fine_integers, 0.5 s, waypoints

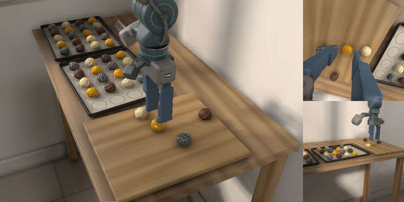R 623 -8 67, -1 0 -100, -8 100 0, 43. Camera 353 -584 555, 34 73 -59, 91 -42 0
62340,-807,6705,1217,-31333,-55,4317

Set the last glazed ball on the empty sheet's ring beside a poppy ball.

62420,-1052,3000,1219,-31334,-51,4317
